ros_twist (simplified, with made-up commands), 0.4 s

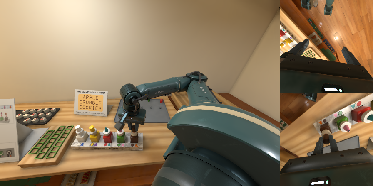R 312 -269 133, 5 -9 -99, 87 49 0, 20. L 316 156 280, 0 0 -100, 0 100 0, 110. Base. Head -48 31. Camera 89 -67 516, 57 -63 -52, -74 -67 0

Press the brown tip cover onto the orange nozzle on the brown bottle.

right_twist: {linear: {x: 0.000, y: 0.000, z: -0.022}, angular: {x: 0.00, y: 0.00, z: 0.00}}
right_gripper: {position: 0.000}
left_twist: {linear: {x: 0.000, y: 0.000, z: 0.000}, angular: {x: 0.00, y: 0.00, z: 0.00}}
left_gripper: {position: 0.110}
cmd_vel: {linear: {x: 0.000, y: 0.000}, angular: {z: 0.000}}
head: {pan: 0.00, tilt: 0.00}
